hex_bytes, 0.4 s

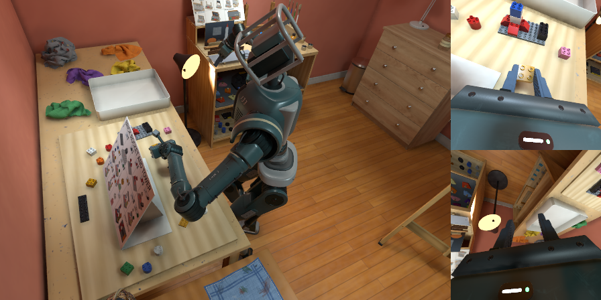R 19 749 1404, -44 88 20, -42 0 -91, 50. L -254 967 963, -50 56 66, 80 1 59, 31. Base. Camera 1037, 5 71 71, 100 -7 0

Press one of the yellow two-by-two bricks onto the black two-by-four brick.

8008008008008008008C9A8B958BE17F682C813FE5800800800
